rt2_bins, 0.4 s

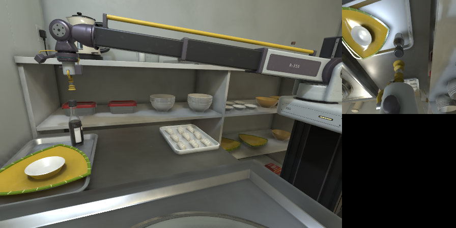R 1075 -200 230, 0 0 -100, 0 -100 0, 40. Camera 931 491 330, -32 -90 -28, -94 33 4

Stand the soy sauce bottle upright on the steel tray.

0 93 135 162 128 128 128 0
